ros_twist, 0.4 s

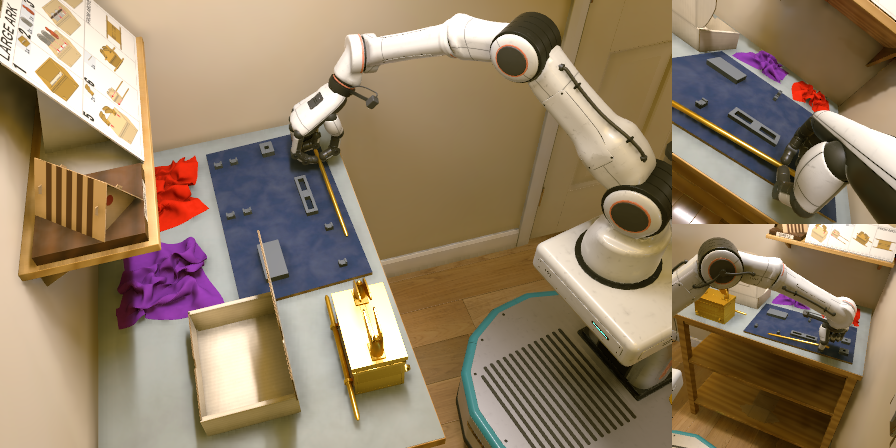R 472 -588 29, 1 6 -100, 99 -16 0, 0, tips 24 54 155, 26 78 157, 9 62 99, -14 58 88, -31 56 79. Camera 885 507 1136, -25 -61 -76, -89 44 -6

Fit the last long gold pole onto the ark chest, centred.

twist: {linear: {x: -0.002, y: 0.016, z: 0.057}, angular: {x: 0.27, y: -0.04, z: 0.00}}
gripper: {position: 0.000}
thumb: {thumb_x: 0.002, thumb_y: 0.008, thumb_z: -0.002}
index: {index_x: 0.001, index_y: -0.006, index_z: -0.005}
middle: {middle_x: 0.000, middle_y: 0.003, middle_z: -0.004}
ring: {ring_x: 0.000, ring_y: 0.002, ring_z: -0.008}
little: {little_x: 0.002, little_y: 0.003, little_z: -0.003}
